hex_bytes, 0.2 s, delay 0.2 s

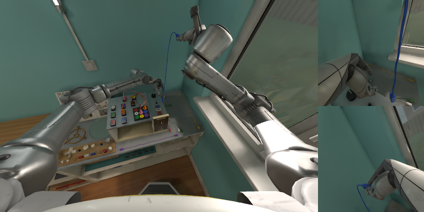R 100 156 543, -58 39 72, 73 -16 67, 1, tips 16 38 134, 17 62 136, 7 48 69, -11 47 61. L 17 544 619, 42 87 -24, -50 0 -87, 22, tips 14 -24 134, 16 -77 135, 7 -47 80, -11 -43 71. Base. Head 0 49. Camera 1636, 0 75 66, 100 0 0

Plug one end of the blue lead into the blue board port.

800800800800800800FFF8008008008008008008008008008008008007F58087FF800800800CB0800800800800800800800800800800800800800800800800800
